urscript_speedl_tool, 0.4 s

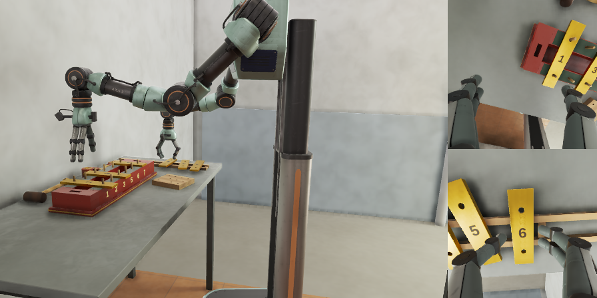R -287 406 1769, -2 100 1, -98 -2 22, 51, tips 0 -35 145, 12 33 147, -12 34 146. L -442 241 1080, 0 100 0, -4 0 100, 126, tips 0 75 145, 12 -74 147, -12 -74 147. Base. Camera 1222, 0 20 98, 100 -2 0

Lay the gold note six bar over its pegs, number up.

speedl(in_tool([-0.009, 0.000, -0.006, 0.00, 0.00, 0.00]), a=5) # right
rq_move(151) # right
set_thumb([0.000, 0.000, 0.000]) # right
set_index([0.000, 0.000, 0.000]) # right
set_middle([0.000, 0.000, 0.000]) # right
speedl(in_tool([0.000, 0.000, 0.000, 0.00, 0.00, 0.00]), a=5) # left
rq_move(0) # left
set_thumb([0.000, 0.000, 0.000]) # left
set_index([0.000, 0.000, 0.000]) # left
set_middle([0.000, 0.000, 0.000]) # left
set_base([0.000, 0.000, 0.000])
